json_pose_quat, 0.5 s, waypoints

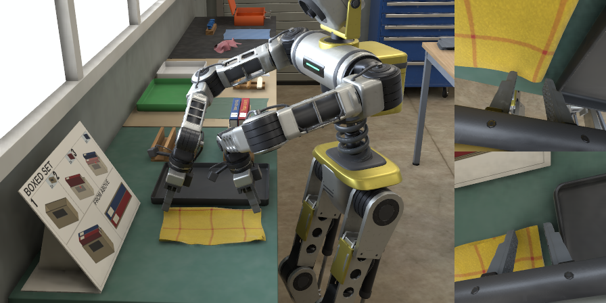R 503 -114 32, 32 -13 -94, -37 -93 0, 38. L 270 -12 32, -31 12 -94, -37 -93 0, 37. Base. Camera 786 1311 826, -29 -87 -40, -95 32 -3
{"right": {"position": [0.503, -0.114, 0.032], "rotation": [0.034, 0.967, -0.188, 0.170], "gripper": 0.038}, "left": {"position": [0.270, -0.012, 0.032], "rotation": [0.031, -0.969, 0.185, 0.163], "gripper": 0.037}, "base": [0.000, 0.000, 0.000]}

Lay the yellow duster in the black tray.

{"right": {"position": [0.504, -0.114, 0.013], "rotation": [0.033, 0.967, -0.188, 0.171]}, "left": {"position": [0.269, -0.012, 0.013], "rotation": [0.032, -0.967, 0.188, 0.170]}}
